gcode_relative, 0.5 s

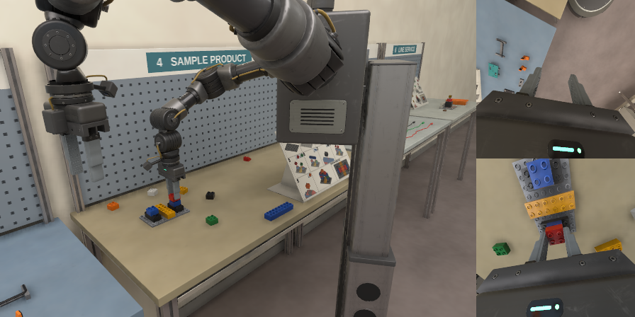R 547 -129 68, 0 0 -100, 84 -55 0, 31. L 439 420 381, 0 0 -100, -93 36 0, 54. Base. Camera 53 870 575, 22 -92 -32, -97 -23 -3

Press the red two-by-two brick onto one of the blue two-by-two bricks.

T1 G91 G1 X-0.6 Y-0.5 Z-2.8 A0.0 B0.0 C0.0 S0.1
